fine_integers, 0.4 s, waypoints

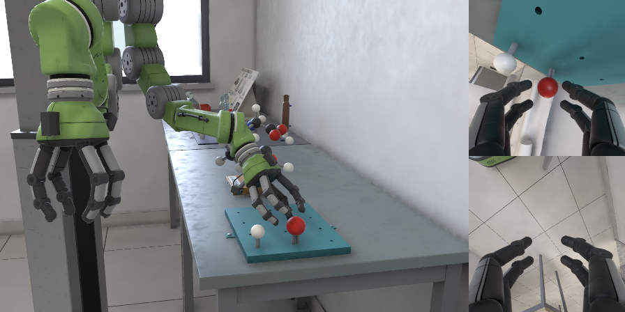R 197 -640 209, 5 -20 -98, 95 -28 11, 46, tips 18 -31 146, 18 31 147, -18 31 147, -18 -31 147. L 509 -280 66, 54 -55 -64, 57 80 -20, 47, tips 18 31 146, 18 -31 146, -18 -31 146, -18 31 146. Base. Camera 448 -1222 444, -6 96 -26, 100 6 0
19679,-64040,20936,23648,17487,-1163,4551,1843,-3078,14649,1842,3073,14667,-1842,3097,14656,-1842,-3121,14652,50950,-27978,6590,6131,22507,-5484,4674,1825,3129,14637,1842,-3145,14629,-1842,-3096,14631,-1842,3134,14641,0,0,0

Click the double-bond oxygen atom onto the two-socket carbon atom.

19682,-64094,20946,23633,17506,-1185,4557,1808,-3146,14638,1842,3108,14665,-1842,3083,14672,-1842,-3096,14648,51472,-28406,5851,6127,22507,-5487,3765,1825,2629,14637,1842,-2745,14629,-1842,-2696,14631,-1842,2634,14641,-5,9,2
